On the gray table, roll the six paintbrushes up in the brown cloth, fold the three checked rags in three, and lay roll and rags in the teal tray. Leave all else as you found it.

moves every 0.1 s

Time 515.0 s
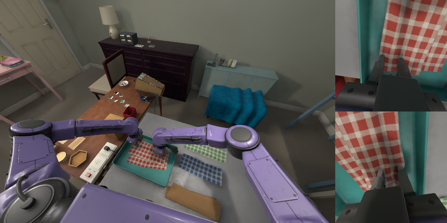C549 R493677319500600500535500594032e563585293 L452677335500600501465501406031e389581297

hold
hold
hold
L500501499
R501501500 L500502499
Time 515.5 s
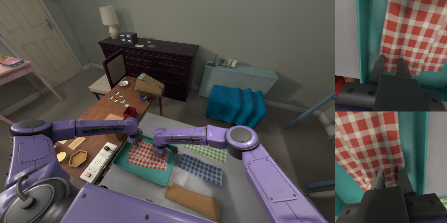C549 R493677319500600500535500594032e563585293 L452678335500600501465501406031e389582297

R501502500 L500503500
L500503500
R500501500500500499495 L500503500500500500495
R500501500 L500504500
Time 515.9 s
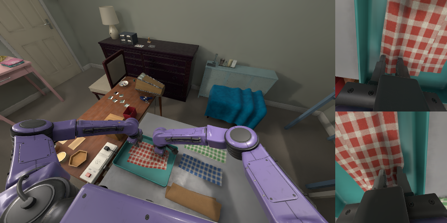C549 R493678319500600500535500594027e563585293 L452678335500600501465501406027e389582297

R500502500
R500502500
R500502500500500500495 L500503500500500500495
R500502500
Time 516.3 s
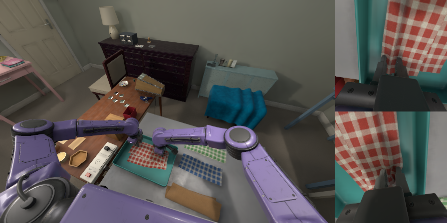C549 R493678319501600500535499594022e563585293 L452678335500600501465501406022e389582297

R500503500
hold
R500502500499500501495 L500503500499500500496
hold
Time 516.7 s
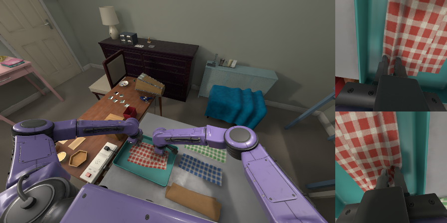C549 R493678319500600500535500594017e563585293 L452678335500600501465500406018e389582298

R500503500
hold
R500503499500500500496 L500503500500500500494
R500502499
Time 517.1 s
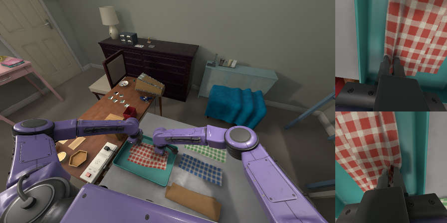C549 R493678319500600500535500594014e563585293 L452678335500600500465500406012e390582298

hold
hold
R500503500499500500495 L499503500500500499497
hold
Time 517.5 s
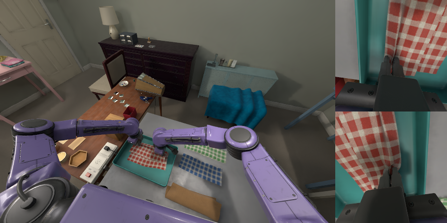C549 R493678319500600500535500594008e563585293 L452678335500600501465501406009e389582298

R500502500
hold
R500503500500500500497 L499503500500500500497
hold
